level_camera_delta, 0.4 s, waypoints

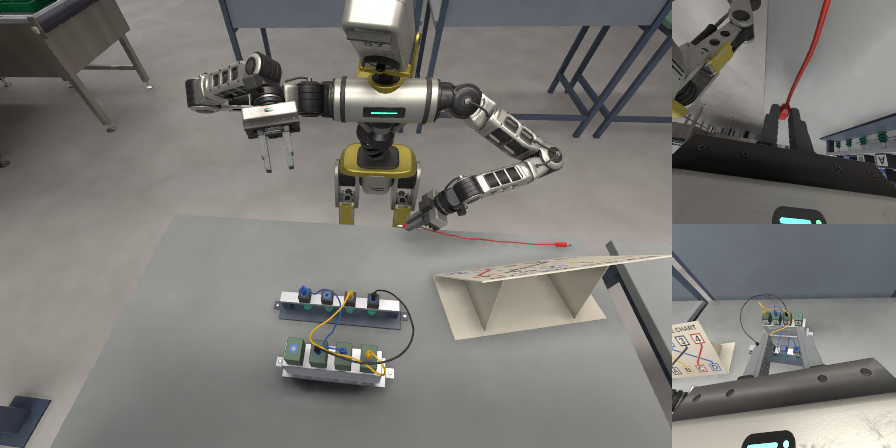R -134 414 466, 17 48 -86, -98 -1 -20, 34. L 197 772 569, -61 79 6, -10 0 -99, 15. Base. Camera 842, -4 80 60, 100 5 0

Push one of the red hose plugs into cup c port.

R500500500500500500500 L402412495459525496485 B500500500
